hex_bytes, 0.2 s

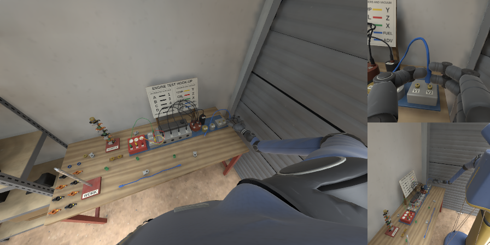R 430 846 798, -40 8 91, 92 0 40, 4, tips 0 -15 158, 15 9 160, -15 13 160. Base. Camera 1012, 0 75 66, 100 1 0

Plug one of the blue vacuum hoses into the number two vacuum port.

6BF85B94E75D8AA7D8FFF800800800800800800800800800800800800
